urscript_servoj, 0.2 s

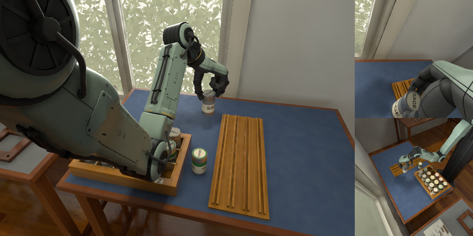R joints -7 23 107 -27 -102 35, 665 -7 180, 1 0 -100, 77 -64 1, 42, tips 19 25 148, 31 85 150, 9 87 150, -14 51 67. Torso joints 660. Base. Camera -21 -219 622, 71 35 -61, 43 -90 -3
servoj([-0.1195, 0.4062, 1.8743, -0.4657, -1.7731, 0.6040])
rq_move(162)
set_thumb([0.019, 0.025, 0.148])
set_index([0.031, 0.085, 0.150])
set_middle([0.009, 0.087, 0.150])
set_ring([-0.014, 0.051, 0.067])
set_torso([0.660])
set_base([0.000, 0.000, 0.0000])

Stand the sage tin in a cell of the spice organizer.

servoj([-0.2194, 0.3931, 1.9354, -0.5230, -1.8619, 0.6529])
rq_move(194)
set_thumb([0.020, 0.035, 0.147])
set_index([0.030, 0.078, 0.149])
set_middle([0.008, 0.083, 0.149])
set_ring([-0.014, 0.051, 0.068])
